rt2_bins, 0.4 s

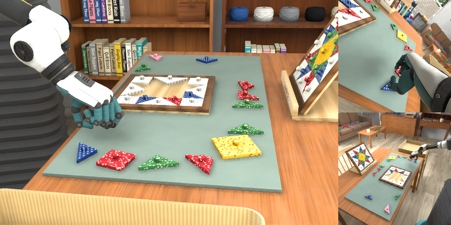R 310 -719 51, 1 0 -100, 96 -28 1, 11, tips 18 28 107, 18 65 108, 6 44 74, -10 41 66, -22 39 60. Base. Camera 333 -1500 414, 15 91 -39, 98 -18 -3

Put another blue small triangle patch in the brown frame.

0 107 112 123 128 129 119 224 128 128 128 128 128 128 128 128 128 128 128 128 128 128 128 128 128 128
